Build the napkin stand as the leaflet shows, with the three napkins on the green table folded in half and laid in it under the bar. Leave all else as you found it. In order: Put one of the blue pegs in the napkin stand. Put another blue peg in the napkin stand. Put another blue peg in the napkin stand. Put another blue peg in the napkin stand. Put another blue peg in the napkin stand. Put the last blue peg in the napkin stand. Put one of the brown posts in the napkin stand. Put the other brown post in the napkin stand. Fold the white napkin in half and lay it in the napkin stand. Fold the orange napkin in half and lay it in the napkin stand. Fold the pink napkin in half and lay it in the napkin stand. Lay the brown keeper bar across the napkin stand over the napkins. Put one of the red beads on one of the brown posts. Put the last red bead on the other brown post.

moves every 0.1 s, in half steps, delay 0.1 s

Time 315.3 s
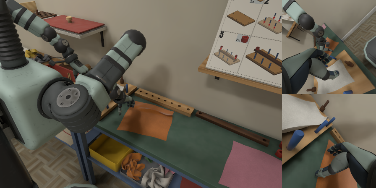C536 R481665447501600500554500584061t513501605i518574606m504577605r489579602e495557405 L429631456500600500408500540042t513487604i518434605m503432605r490431602e355536460

R525472500499476501500t500503500i500497500m500495500r500495500
R531482500499470501500t500503500i500497500m500496500r500495500
R534486500500466500500t500502500i500497500
R533486501501466499500t500503500
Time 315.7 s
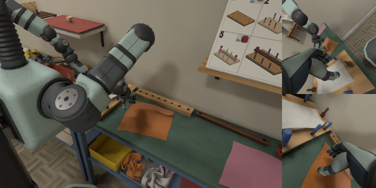C536 R487660448500600499537501593049t513507605i518569606m503569606r489570602e505552396 L429631456500600500408500540044t513489605i518432605m503432605r490431602e355536460

R531486502500466500500t500499500
R531486502500466500500t500506499i500496499m500497499 L500500497
R533486501501466501500t500500499i500500499m500500499 L507500493
R533486501501466501500t500502500i500499500m500499500 L514502489
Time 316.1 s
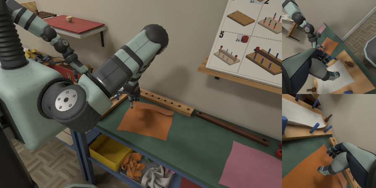C536 R494657449500600500511500599043t513511605i518566605m503567605r489569602e513550387 L429631456500600500408500540044t513489605i518432605m503432605r490431602e355536460

R533486501500466500500t500499500i500502500m500501500 L521506484
R531488502501466499500 L528508480
R528490502501466499500i500501500m500501500e520510480 L538510475
R527492504500466500500 L545512471
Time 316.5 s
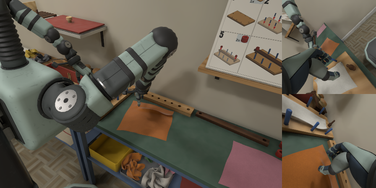C536 R501654450500600500485500599044t513510604i518568605m503568605r489569602e518551381 L435633452500600500408500540044t513489605i518432605m503432605r490431602e363536462

R526496505500466500500 L550514465
R524498504500464500500 L557516461
R523498505500464500500 L560516461
R521498507500466500500 L560516461
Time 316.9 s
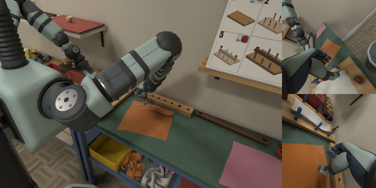C536 R507653451500600500459500591045t513510604i518568605m503568605r489569602e519554381 L447636445500600500408500540044t513489605i518432605m503432605r490431602e379537463

R520498508500466500500 L559518460
R520498508500466500500 L559518460
R520500505499466499500 L560516461
R517500505499468499500 L560516461e566524489
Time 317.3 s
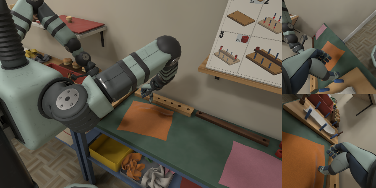C536 R512653453500600500436500577045t513510604i518568605m503568605r489569602e519558384 L461640436500600500408500540044t513489605i518432605m503432605r490431602e395540461

R514498505500472500500 L559518462500498500500e562528488
R513498504500476500500 L559520465
R510498504500480500500 L560520467501496499500
R509498503500484500500 L560520467
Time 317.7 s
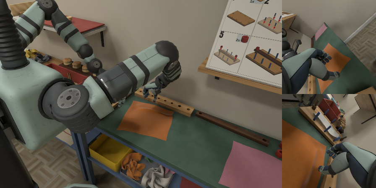C536 R516654454500600500421500562045t513510604i518568605m503568605r489569602e518563387 L475645428499600500408500539044t513489605i518432605m503432605r490431602e409546457

R506498503501488499500 L560524470500496500500
R503498500501492499500 L560524470500494500500
R500498500 L560522470501494499500
L560522472500496497500
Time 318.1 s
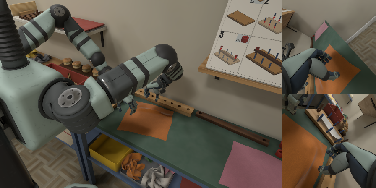C536 R517653455500600500417500555045t513510604i518568605m503568605r489569602e518565388 L489650421499600500406499535044t513489605i518432605m503432605r490431602e422553450

L556524474500496497500
L551526474500496500500e537548480
L539530480e527558493
L527534487501498499500e518562501
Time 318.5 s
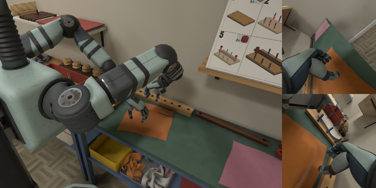C536 R517653455500600500417500555045t513510604i518568605m503568605r489569602e518565388 L502656415499600500405500533044t513489605i518432605m503432605r490431602e430563446

L513534493e510552504
L504532496e504542504
L501524496e504532501
L500516497e500522503
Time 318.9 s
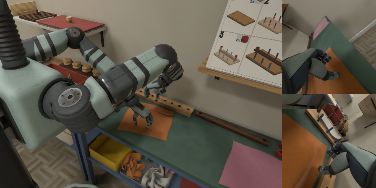C536 R517654455500600500417500555045t513510604i518568605m503568605r489569602e518565388 L505664414500600500405500532044t513489605i518432605m503432605r490431602e432572447

L499508499
hold
hold
hold
hold
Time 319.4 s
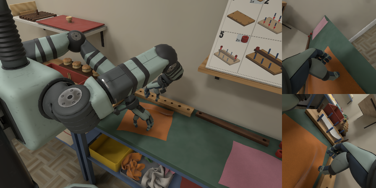C536 R517654455500600500417500555045t513510604i518568605m503568605r489569602e518565388 L505665414500600500405500532044t513489605i518432605m503432605r490431602e432574447

hold
R496498499
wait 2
L497504500
L497510500
L497514500
L497514500
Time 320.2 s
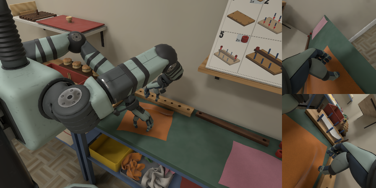C536 R517653455500600500417500555045t513510604i518568605m503568605r489569602e518565388 L505668414500600500405500532044t513489605i518432605m503432605r490431602e432575447

L497512500
L497508500
L497504500
hold
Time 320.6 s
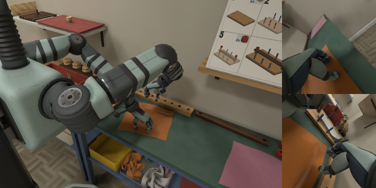C536 R517653455500600500417500555045t513510604i518568605m503568605r489569602e518565388 L505670414500600500405500532044t513489605i518432605m503432605r490431602e432577446

hold
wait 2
L497502500
L497504500
L497504497
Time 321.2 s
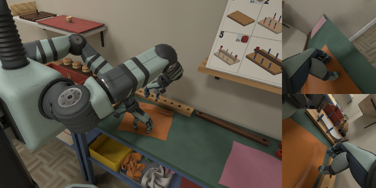C536 R517653455500600500417500555045t513510604i518568605m503568605r489569602e518565388 L505670414500600500405500532044t513489605i518432605m503432605r490431602e432577446

L497504497
L496506499
hold
Li500499500
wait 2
Lt500497500i500503500m500503500r500503500
Lt500495500i500505500m500505500r500505500
L496504499r500505500
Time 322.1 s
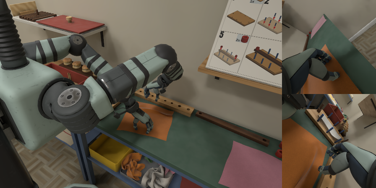C536 R517653455500600500417500555045t513510604i518568605m503568605r489569602e518565388 L505671414500600500405500532044t512490605i518434605m503433605r490433602e432578446

R497498500 Li500505500m500505500r500505500
Li500505500m500505500r500505500
Lm500505500r500505500
Lt501495500i500505500m500505500r500505500
